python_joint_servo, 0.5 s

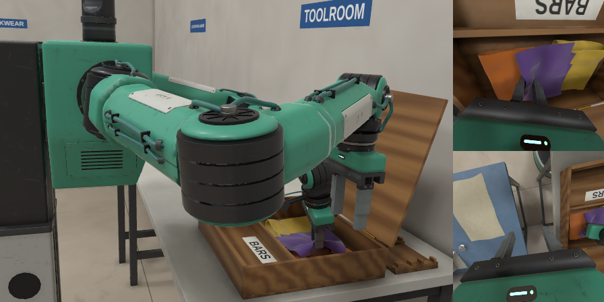R joints 83 81 -77 121 92 -96 40, 452 -422 1094, 1 0 -100, -1 100 0, 60. L joints 78 -9 -100 72 67 -90 74, 563 -146 905, 22 22 -95, 16 95 26, 18. Torso joints 709. Base. Camera 26 -1032 1378, 30 92 -24, 95 -30 4
right.servo_j([1.451, 1.410, -1.336, 2.117, 1.603, -1.673, 0.694])
right.gripper.move(0.060)
left.servo_j([1.358, -0.160, -1.752, 1.256, 1.166, -1.569, 1.293])
left.gripper.move(0.018)
torso.move(0.709)
base.move(0.000, 0.000, 0.000)

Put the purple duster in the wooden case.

left.servo_j([1.341, -0.167, -1.717, 1.236, 1.155, -1.506, 1.278])
